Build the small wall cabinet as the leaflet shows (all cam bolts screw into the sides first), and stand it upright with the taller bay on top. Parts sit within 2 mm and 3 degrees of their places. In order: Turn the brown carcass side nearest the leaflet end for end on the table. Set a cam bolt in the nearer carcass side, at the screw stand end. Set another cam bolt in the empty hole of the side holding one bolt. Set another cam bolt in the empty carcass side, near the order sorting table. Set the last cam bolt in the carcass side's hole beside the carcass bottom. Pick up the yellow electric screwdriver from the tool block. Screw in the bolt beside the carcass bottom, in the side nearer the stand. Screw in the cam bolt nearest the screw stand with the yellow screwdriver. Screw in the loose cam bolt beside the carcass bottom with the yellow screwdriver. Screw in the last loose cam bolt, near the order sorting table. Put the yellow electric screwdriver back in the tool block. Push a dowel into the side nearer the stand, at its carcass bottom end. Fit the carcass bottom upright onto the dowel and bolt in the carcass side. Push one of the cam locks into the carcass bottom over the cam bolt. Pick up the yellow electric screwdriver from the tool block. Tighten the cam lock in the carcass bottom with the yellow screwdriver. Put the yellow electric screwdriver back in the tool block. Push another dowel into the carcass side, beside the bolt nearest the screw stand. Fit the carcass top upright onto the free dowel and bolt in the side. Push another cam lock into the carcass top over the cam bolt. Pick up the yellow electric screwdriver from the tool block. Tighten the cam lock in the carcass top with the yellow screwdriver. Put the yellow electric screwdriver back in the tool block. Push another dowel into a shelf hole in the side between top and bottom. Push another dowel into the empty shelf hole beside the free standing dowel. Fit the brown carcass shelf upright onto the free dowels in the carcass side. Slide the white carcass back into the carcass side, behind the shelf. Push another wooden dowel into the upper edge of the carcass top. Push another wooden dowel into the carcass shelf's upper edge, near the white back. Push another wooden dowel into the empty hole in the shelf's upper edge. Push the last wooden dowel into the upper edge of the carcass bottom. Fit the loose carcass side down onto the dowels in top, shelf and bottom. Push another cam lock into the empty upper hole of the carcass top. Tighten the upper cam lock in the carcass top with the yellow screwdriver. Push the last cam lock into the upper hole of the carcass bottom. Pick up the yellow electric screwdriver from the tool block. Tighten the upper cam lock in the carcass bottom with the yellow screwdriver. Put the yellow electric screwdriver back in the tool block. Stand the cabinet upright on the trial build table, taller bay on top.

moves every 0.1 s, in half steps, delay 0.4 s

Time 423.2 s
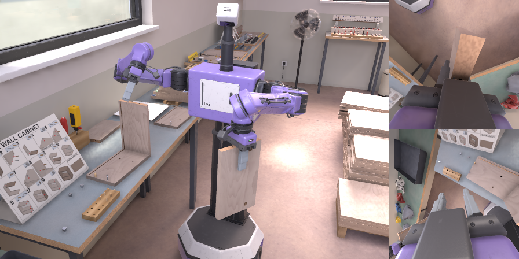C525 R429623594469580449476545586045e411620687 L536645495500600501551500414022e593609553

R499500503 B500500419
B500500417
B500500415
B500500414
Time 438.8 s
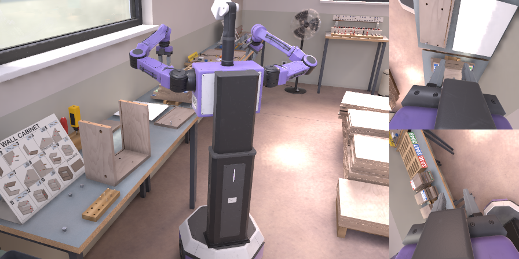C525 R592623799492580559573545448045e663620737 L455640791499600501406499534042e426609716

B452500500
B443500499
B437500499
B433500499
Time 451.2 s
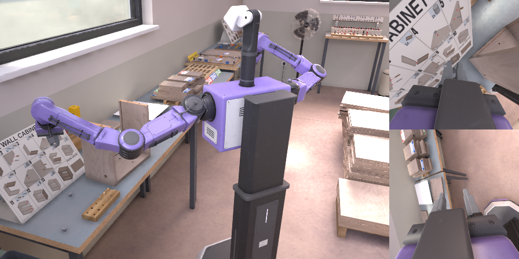C525 R572623723477580555584545469045e657620683 L360661565488587548597500525012e445642527

B523500500
B533500500
B531500500
B519500501
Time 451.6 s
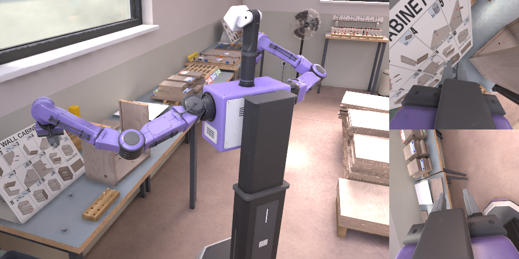C525 R572623723477580555584545469045e657620683 L361661565488587549597500525012e446642527

L503498495 B506500505
B499500515
B498500529
L499502498 B499500542
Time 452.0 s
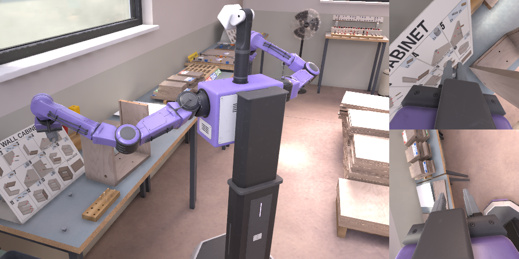C525 R566624736478581555584545469045e652620693 L355662578488587548597500525012e441642537

R492504509 L495504504 B501500553
R493502504 L498502501 B501500562
B500500570
L504498492 B500500575
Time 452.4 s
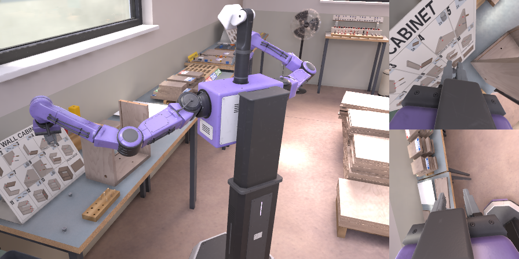C525 R560623734474580554585545474045e648620698 L357661565485586548595500530012e442642534

B500500579
R498502501 B500500581
B500500580
B500500576
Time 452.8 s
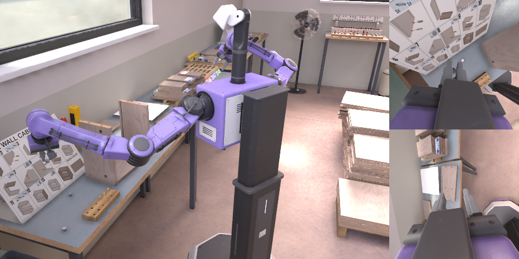C525 R533623733465580548589545490045e629620712 L365662529477587544588500547012e455642515

B500500571
B500500564
R503500501 B500500555
R501500504 L499500503 B500500543
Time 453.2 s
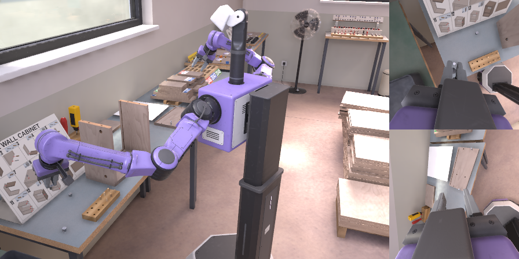C525 R499623722454580538588545513045e593620728 L389662483466587537573500568012e482642490

B500500531
L497498505 B500500518
R503500503
L497498505
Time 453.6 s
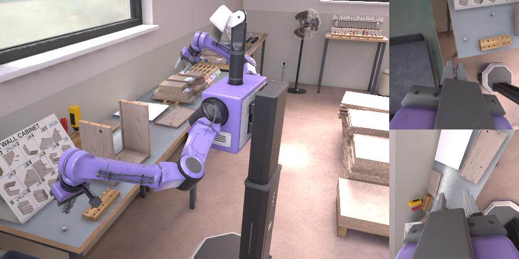C525 R481623712449580531586545526045e575620731 L408662459461587531562500578012e497642481

hold
hold
hold
hold
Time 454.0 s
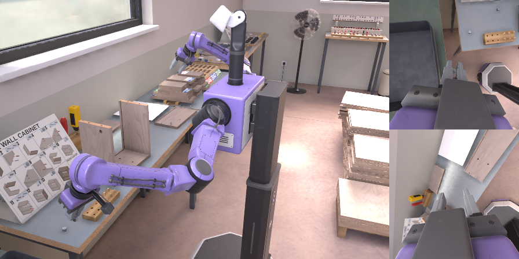C525 R476623709447580528584545530045e567620732 L414661452460587530559500581012e504642477

R482508470506492498460 L500494508493516504500
R460514439510484497460 L502486518486534509500
R435512401517474495460e395490493 L499480532479554513500
R420504380520470496488e368482479 L499482536476564516500
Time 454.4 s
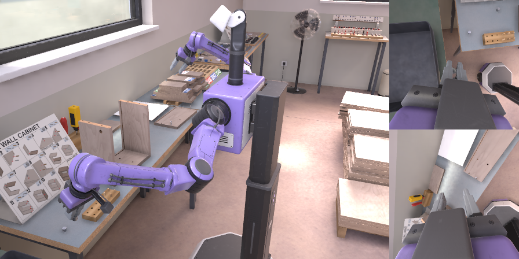C525 R476623709447580528584545530045e568620732 L414661453460587530559500581012e504642477

R413494364522466495500e354472464 L497482543476572518500
R412490360523464495500e353466448 L498484547476574518500
R414488359523464495500e360468435 L498486553477576520500
R414490359523464495500e366472421 L497488556477576520500
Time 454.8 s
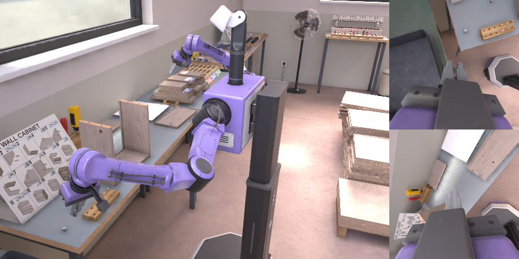C525 R469625698446579528582541541000e559619732 L414659456461587530574510566012e504641477

R412496360523464495500e376482411 L495492558479576521500
R412504360523464495500e383494401 L494494561481578521500
R412518362522464495500e394508395 L492500561483578520500
R416536365522464495500e406524393 L491502564485578519500
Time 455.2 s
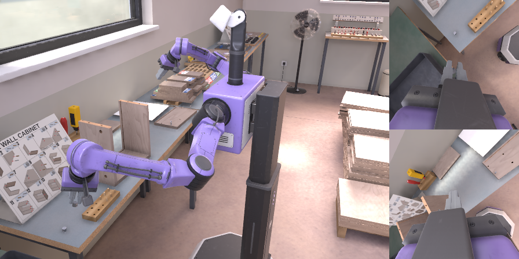C525 R452623671443577527571529565000e528612720 L413656466466588534594529519012e504639477

R420560374520466496500e419542397 L492508568486578521500
R426584385518470496500e435556407 L491510570488578523500
R438610402516474497500e449572419 L491514570491578524500
R447628418514478498500e466576437 L489516573493578523500
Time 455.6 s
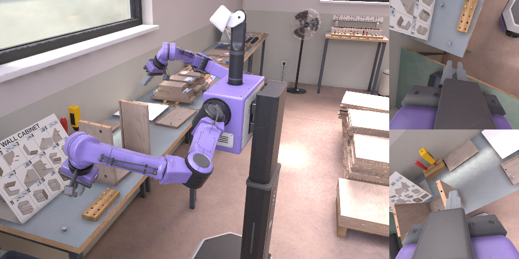C525 R437626646440576526556516581000e508612702 L412656476473588538587539471012e503637476

R459644435510482499500e479580452 L488516575495578525500e487494504
R465652450508486500500e489580464 L488516575497578524500
R473658462506488500500e495578472 L489512577500576525500
R480660469504490501500e501574477 L487510578501576525500
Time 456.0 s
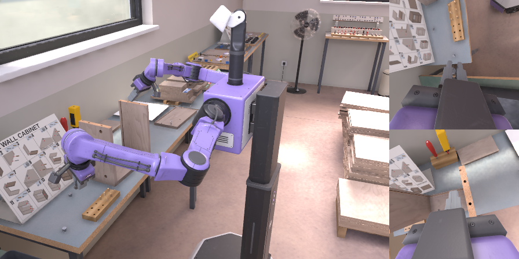C525 R426640630439575524544507590000e500619689 L410658487479588543563546437012e501636477

R485662478502492499500e504570478 L487506579505576528500
R488660483502494499500e505564475 L487502579507576527500
R493646492e509560481 L487500579509576529500
R496626495e509550482 L487498579513576529500
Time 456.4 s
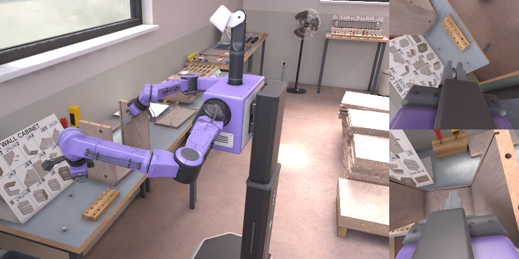C525 R420666620437574523536501593000e496632681 L408661500488586549520550416012e497634477

R498600501e509540489 L488500581516574531500
R501576502 L488502581518574532500
R501556502 L490504581521572533500
R500544500 L490506581525570534500
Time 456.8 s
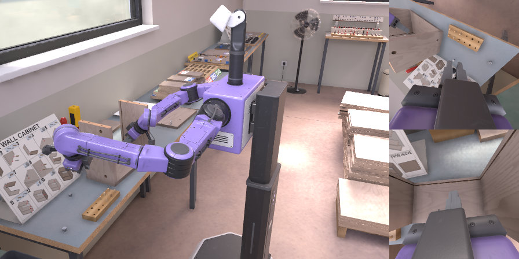C525 R418692617437574523533500594000e497643676 L406661514499583555472553420012e490631479

R500536500 L492512580527568533500
R500530500 L492518582530566535500
R501522502 L494528580533564538500
L494544580537562539500
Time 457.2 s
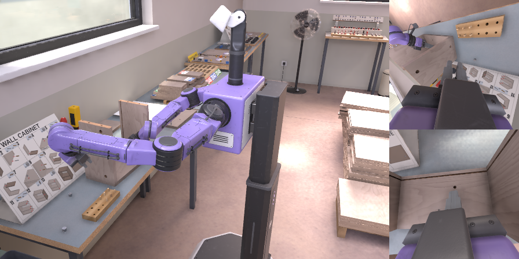C525 R418706617437574522533500594000e498649674 L403662528510577563432551448012e482627483

L494564580539560538500
L495586577541558537500
L497610570541550537500
L500630561538542534500
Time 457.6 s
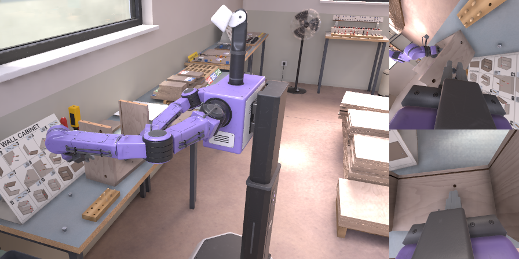C525 R418708617435573522533500594000e498650673 L403665543521569570409539489012e474624488

L500640546529530526500
L501636531521520519500
L500616519512510511500
L499590509506504506500
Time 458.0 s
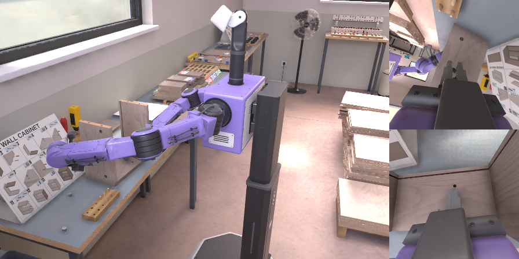C525 R418708617435573523533500594000e498650673 L402680556532557576405515528012e464625496

L497554503503502503500
hold
hold
hold
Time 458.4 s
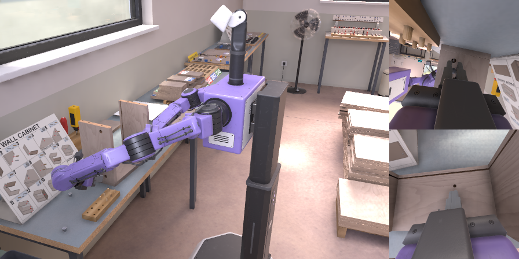C525 R418708617435573523533500594000e498650673 L403702561536550579409501541012e456634506

hold
hold
L496504499
L493504498
hold
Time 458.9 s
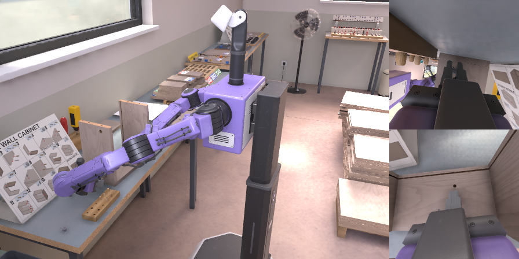C525 R418708617435573523533500594000e498650673 L403707561536550579409499541012e455637509

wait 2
L502502514499500498500
L508502525
L510502532
L511502528
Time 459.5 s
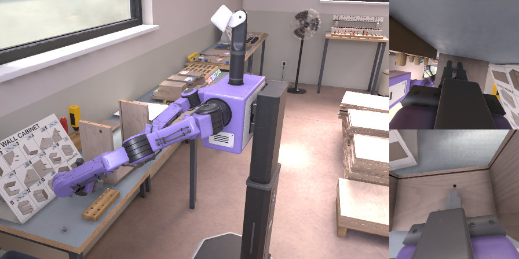C525 R418708617435573523533500594000e498650673 L403707561536550579409499541012e455638509

L507504521
L505504515
L502504512
L501502510
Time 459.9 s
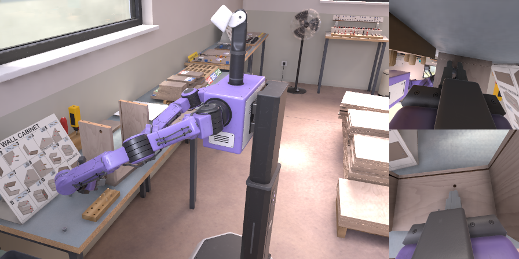C525 R418708617435573523533500594000e498650673 L404707565536550579409500541012e455637509

hold
L497502505
hold
hold
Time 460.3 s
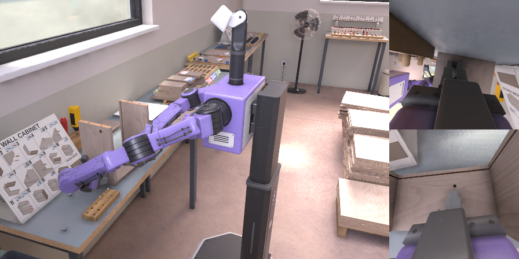C525 R418708617435573523533500594000e498650673 L406707568536550579409500541012e455636508

R501522502 L498502507
L499502511
hold
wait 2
L496502501
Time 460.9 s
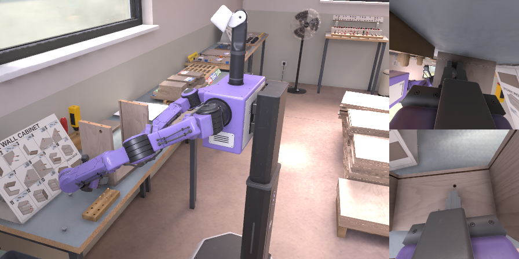C525 R418708617435573523533500594000e498650673 L406707568536550579409500541012e455636508

hold
hold
hold
hold
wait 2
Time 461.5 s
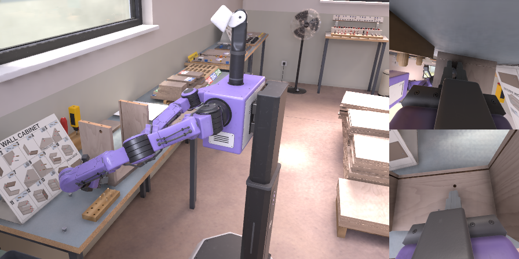C525 R418708617435573523533500594000e498650673 L406707569536550579409500542012e455636508

hold
L496502501500500500516
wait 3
L497504499
L493504492
L489502487499502498500
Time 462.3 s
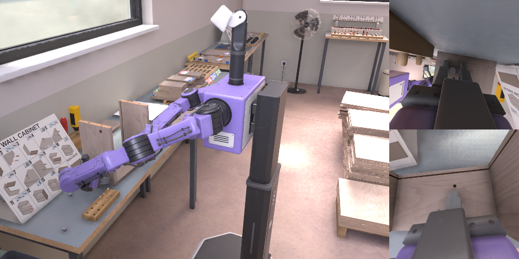C525 R418708617435573523533500594000e498650673 L406707569536550579409500542028e455636508

L490502488
hold
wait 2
L496502499500500500471
hold
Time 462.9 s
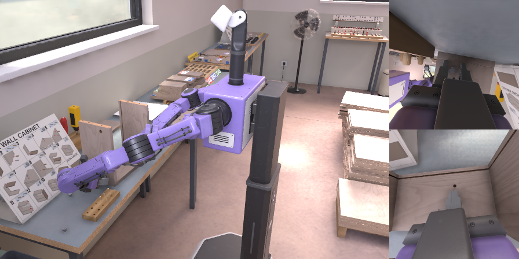C525 R418708617435573523533500594000e498650673 L405707567537550578409500542028e455637509

hold
L498504501
L499504503
L500504508
L502502514
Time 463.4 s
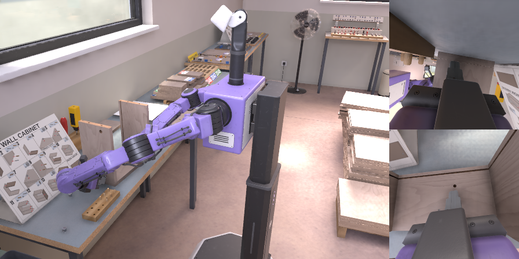C525 R418708617435573523533500594000e498650673 L405707567537550578409500542000e455637509

L505502517
L505502517
L502502514
L503502516
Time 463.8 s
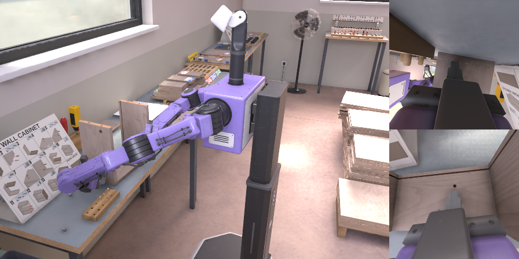C525 R418708617435573523533500594000e498650673 L405707567537550578409500542000e455637509

hold
L502502512
L497502503
L491502492
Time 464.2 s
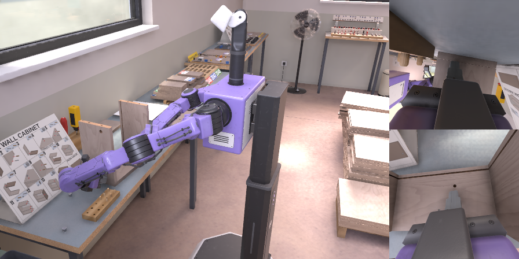C525 R418708617435573523533500594000e498650673 L406707568536550578409500542000e455636508

L485502480
L482502468
L480502464
L482504470
L488504483
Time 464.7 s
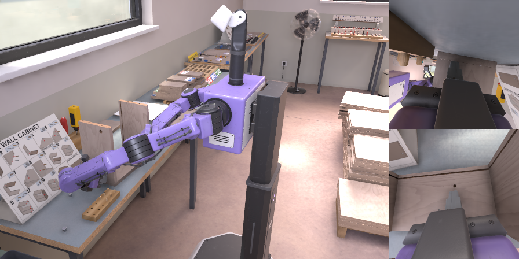C525 R418708617435573523533500594000e498650673 L406707568537550578409500542000e455636508

hold
hold
hold
hold
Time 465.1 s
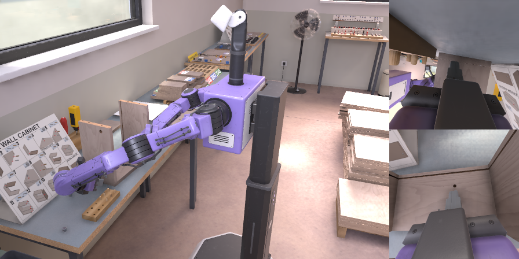C525 R418708617435573523533500594000e498650673 L403707563537550578409500542000e454637510

R501498502499500496500 L496466499
R501474502499500498500 L496426499
R499448503500500500500e495480512 L496382499
R501424502e497474516 L503356501
R504404501501500502500e495468516 L503342501
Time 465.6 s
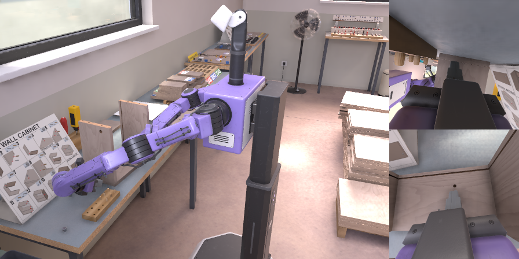C525 R418708617435573522533500594000e498650673 L403707562537550578409500542000e454638510

R506386505e493456519 L503338501
R506366511e492444521 L498338501
R507350517e496440526 L499338503
R513342521e498436528 L498340513495504506500
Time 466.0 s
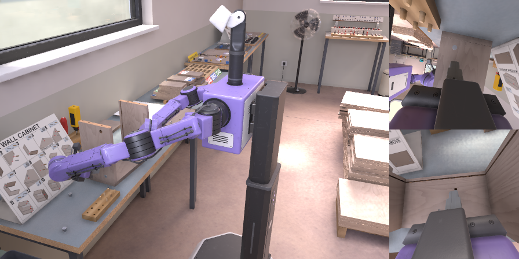C525 R418699617435573522533500594000e498647675 L402687562537550578409500542000e458630503

R517338528499500498500e500430527 L496348528490510516500
R524340536e503428530 L488370556481520531500
R530346547 L481402579471530547500
R538354561499500498500e519432546 L476438596464536558500
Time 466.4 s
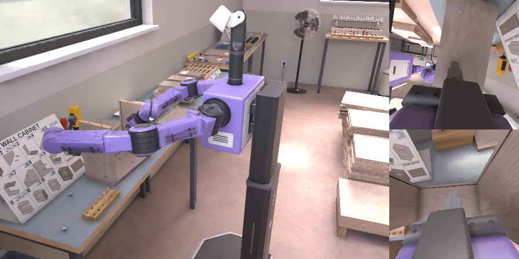C525 R419675619435573522533500594000e497638679 L402659562537550578409500542000e462622498

R547362577499502496500e529436558 L474464603461538563500
R559380595498502494500e542444575 L472484603459538563500
R570402608e557452589 L469496602460540565500
R579432624500500494500e575470604 L465502603460540565500
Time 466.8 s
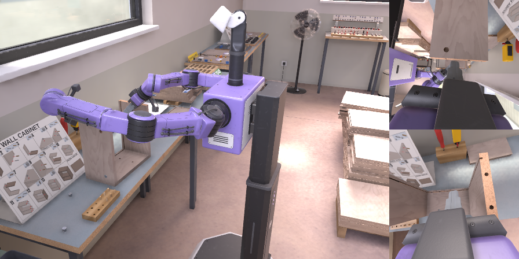C525 R423648625435573522532500595000e497626685 L400637571534567566417489554000e459613503

R586456634500500494500e589486608 L464506604460540565500
R588476640500500492500e601502609 L464508606460538565500
R591490641498502492500e612516603 L464512606460538565500
R591502641498502492500e622526594 L464520606460538565500
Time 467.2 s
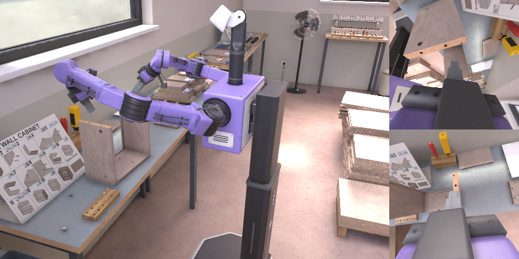C525 R434628641437575521533501594000e504616697 L394634589516590540439477576000e454602518

R593508641498502492500e631538584 L462530604461540563500
R593514641499500490500e640538571 L465548601462538560500
R591514641499500490500e655526558 L467564594466534557500
R587512636500502492500e666502542 L476574570475526541500
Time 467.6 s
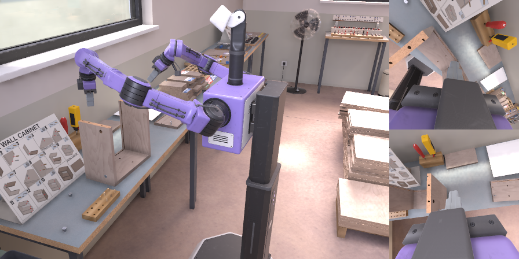C525 R451623668440577520532501595000e526617720 L387635609482597513471482594000e451593539

R582506627498502492500 L486570542485516526500
R570494604 L494550514
R553486576e590492499 L499526503499502504500
R530488543e551490496
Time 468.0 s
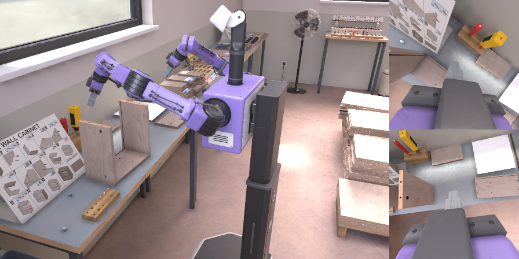C525 R464625690443580519532500595000e544622729 L382643625454589500493496600000e451593551

L499504498
R502500506499500498500
hold
hold
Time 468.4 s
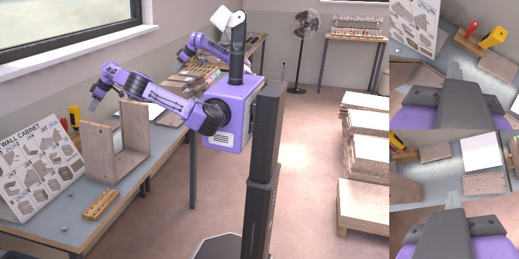C525 R477623708445581519533500595000e571621732 L381651628447585499498500600000e450596556

hold
L500500500
R500496500 L500496500
R500484500e498484501 L500484500e500484500
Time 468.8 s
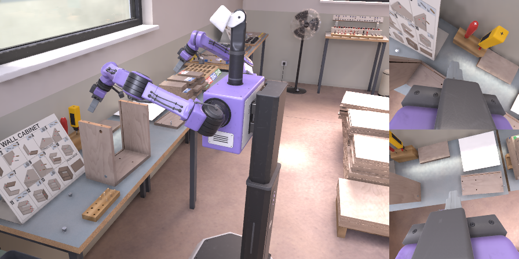C525 R477623708445582518532500595000e571620732 L381651628447585499498500600000e450596555

R500466500e498466501 L500466500e500466500
R499448498e498450501 L500448500e500448500
R501438497e496442499 L502438499e502442499
R502434499e496442499 L502434499e502442499
R500440500e498444501 L500440500e502444499
R500446500e498446501 L500446500e500446500
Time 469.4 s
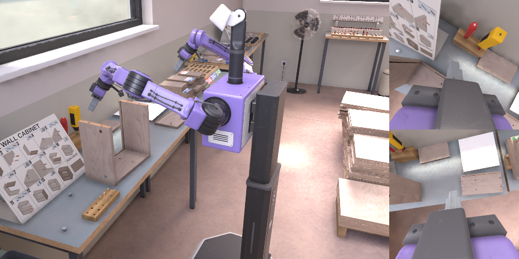C525 R477621709446582519533500595000e571618732 L380648628448585499498500600000e450594555

R500448500e500446500 L500448500e500446500
R500452500e502448499 L500452500e500448500
R500464500e506454500 L499464498e497456499
hold
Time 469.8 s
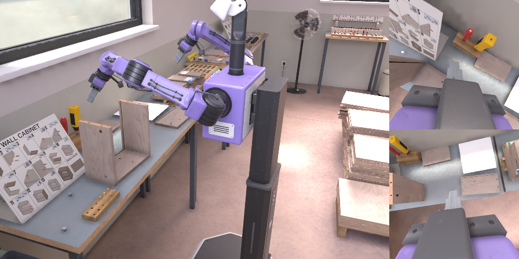C525 R477609708446582519533500595000e570606732 L381636628447585499499500600000e450581556

R500494500 L500494500
hold
hold
L500498500
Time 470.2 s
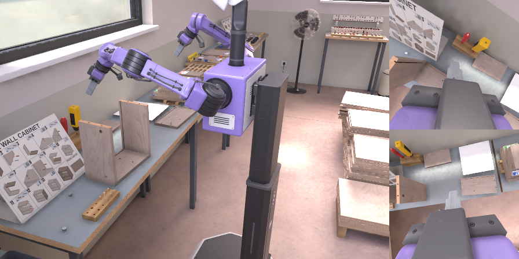C525 R477601708446582519533500595000e571599732 L381629628448585499498500600000e450575556

hold
B500500501
B500500506
B500500515
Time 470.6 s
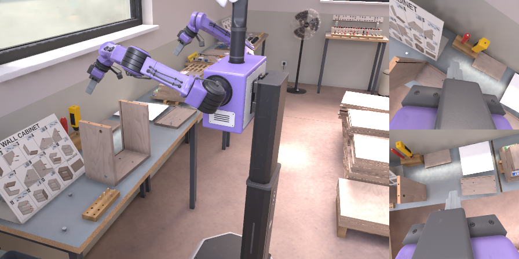C525 R477601709446582519533500595000e571598732 L380628628448585499498500600000e450573555

B500500526
L499500496 B500500536
R498498494 L498500494 B500500545
B500500554
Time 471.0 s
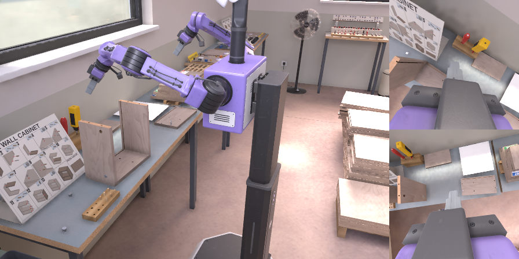C525 R476601708445582518532500595000e570598732 L380628627448585499498500600000e450573555

R499500496 L499500496 B500500561
B500500568
R499500498 L501500496 B500500574
B500500579
